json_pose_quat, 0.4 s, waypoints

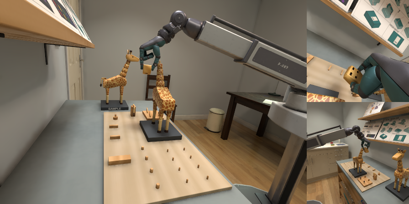R 803 55 304, 0 6 -100, 99 13 1, 10, tips 15 25 122, 16 69 123, 7 32 70, -8 29 65, -17 31 57. Camera 732 745 354, 4 -96 -28, -99 -7 10
{"arm": {"position": [0.803, 0.055, 0.304], "rotation": [0.020, -0.659, -0.751, -0.025], "gripper": 0.010, "thumb": [0.015, 0.025, 0.122], "index": [0.016, 0.069, 0.123], "middle": [0.007, 0.032, 0.070], "ring": [-0.008, 0.029, 0.065], "little": [-0.017, 0.031, 0.057]}}

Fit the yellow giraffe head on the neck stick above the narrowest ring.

{"arm": {"position": [0.780, -0.005, 0.364], "rotation": [0.019, -0.580, -0.814, -0.021], "gripper": 0.000, "thumb": [0.017, 0.040, 0.117], "index": [0.018, 0.054, 0.120], "ring": [-0.008, 0.029, 0.064], "little": [-0.016, 0.031, 0.058]}}
